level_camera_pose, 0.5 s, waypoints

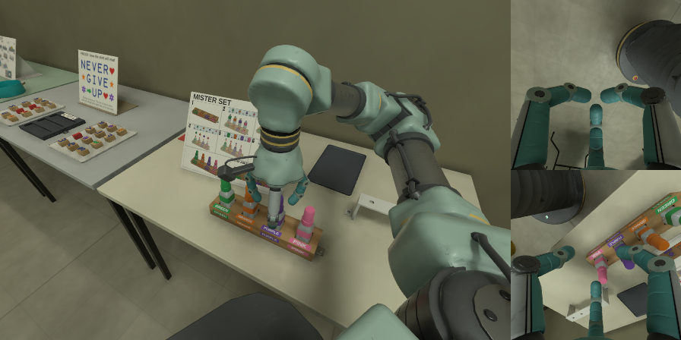R 38 339 296, 0 100 1, 13 -1 99, 65, tips 0 -41 146, 35 20 147, -35 21 146. L -439 370 85, 0 100 0, 94 0 35, 15, tips 0 16 132, 14 -8 132, -14 -8 132. Base. Camera 576, 0 64 77, 100 0 0
R510585324500600501513499599065t500500500i500500500m500500500 L390592271500600500594500535015t500500500i500500500m500500500 B500500500

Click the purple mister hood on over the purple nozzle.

R510585324500600500513500599065i501500500 L390592271500600500594500535016
